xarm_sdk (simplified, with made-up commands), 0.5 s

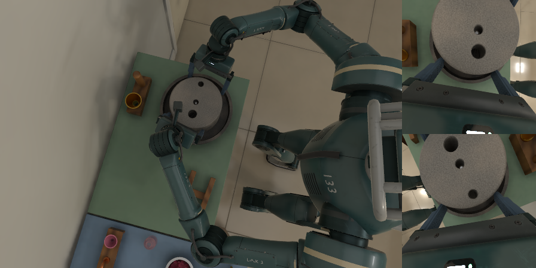R 464 -185 851, 9 43 -90, 98 -21 0, 110. L 497 -31 849, -9 -45 -89, -98 21 -1, 110. Base. Camera 404 137 1796, 4 -16 -99, -97 -26 1
right.set_servo_cartesian([463.8, -184.6, 851.1, -179.9, -26.0, 77.7])
right.set_gripper_position(850)
left.set_servo_cartesian([497.4, -31.3, 848.8, -179.6, -27.1, -102.5])
left.set_gripper_position(850)
base.move(0.0, 0.0, 0.0)

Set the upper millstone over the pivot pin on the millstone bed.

right.set_servo_cartesian([464.1, -169.6, 823.7, -180.4, -29.3, 77.8])
left.set_servo_cartesian([491.0, -48.1, 823.1, -178.8, -30.5, -103.2])
left.set_gripper_position(849)
